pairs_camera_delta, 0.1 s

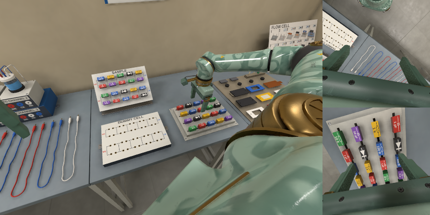R 181 -24 694, 0 70 72, -32 -68 66, 93. L -266 65 191, 0 69 72, -72 50 -48, 110. Base. Head -44 46. Camera 597, 0 -69 -72

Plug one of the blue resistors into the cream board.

R: position x=-4 y=+6 z=+11 grip=-24 | L: position x=-1 y=+0 z=+0 | base forward=+0 left=+0 turn_left=+0.0 | head pan=+0.1 tilt=+0.0
